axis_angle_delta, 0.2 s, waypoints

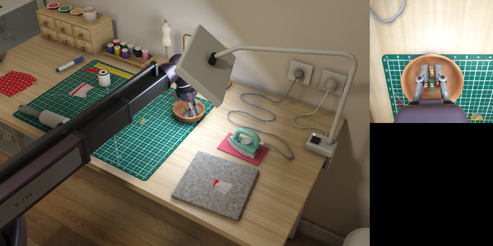R 702 489 27, 24 -22 -95, -67 -74 0, 13. Camera 407 -594 943, 18 74 -65, 97 -23 0

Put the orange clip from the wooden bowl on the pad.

position: 0.0 0.0 0.0; rotation: -0.85 -0.39 -0.35 0.1; gripper: 0.0
